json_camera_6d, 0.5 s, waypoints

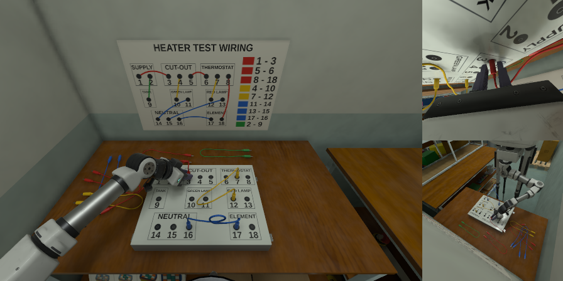R -95 135 690, 47 28 83, -71 -44 55, 21. Base. Head 0 39. Camera 614, 0 -78 -63
{"arm": {"position": [-0.095, 0.135, 0.690], "rotation": [-0.524, 0.852, 0.014, -0.707, -0.444, 0.550], "gripper": 0.021}, "base": [0.000, 0.000, 0.000], "head": [0.001, 0.684]}

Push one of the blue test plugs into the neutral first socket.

{"arm": {"position": [-0.107, 0.125, 0.669], "rotation": [-0.536, 0.844, -0.007, -0.707, -0.444, 0.550], "gripper": 0.029}, "base": [0.000, 0.000, 0.000], "head": [0.001, 0.684]}
